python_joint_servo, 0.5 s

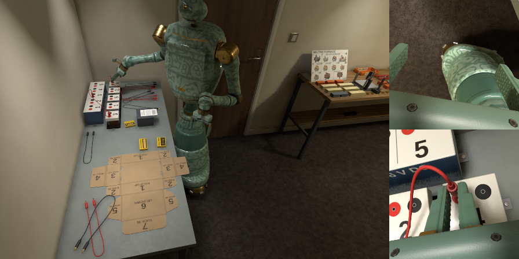R joints -42 18 52 105 50 -49 20, 157 -660 130, 50 -49 -71, -71 -71 0, 11. L joints -14 15 -9 132 55 -127 63, 282 237 121, 19 0 -98, 0 -100 1, 110. Torso joints 479. Base. Camera 1256 755 1036, -67 -38 -64, -53 84 6
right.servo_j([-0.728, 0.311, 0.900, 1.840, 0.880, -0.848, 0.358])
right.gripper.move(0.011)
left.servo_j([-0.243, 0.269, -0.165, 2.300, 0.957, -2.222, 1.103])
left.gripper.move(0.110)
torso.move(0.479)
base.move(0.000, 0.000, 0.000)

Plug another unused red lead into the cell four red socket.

right.servo_j([-0.716, 0.311, 0.882, 1.795, 0.872, -0.804, 0.324])
right.gripper.move(0.000)
